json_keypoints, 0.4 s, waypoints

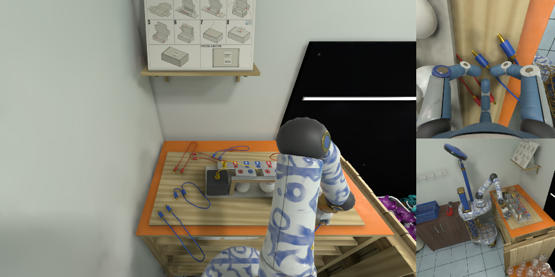R 374 -292 896, 30 -15 -94, -84 42 -33, 20, tips 0 -18 133, 16 9 133, -16 9 133. Base. Head 0 40. Camera 25 151 1605, 76 0 -64, 0 -100 0
{"arm": {"points": [338.6, -273.9, 1009.4, 390.8, -300.4, 902.8, 357.4, -283.5, 889.6], "thumb": [0.0, -17.5, 132.9], "index": [15.7, 8.7, 132.8], "middle": [-15.7, 8.9, 132.6]}, "base": [0.0, 0.0, 0.000], "head": [0.002, 0.700]}

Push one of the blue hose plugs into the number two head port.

{"arm": {"points": [338.4, -273.0, 1002.9, 390.9, -299.6, 896.5, 357.5, -282.9, 883.2], "thumb": [0.0, -17.5, 133.0], "index": [16.2, 9.2, 133.0], "middle": [-15.8, 9.1, 132.8]}}
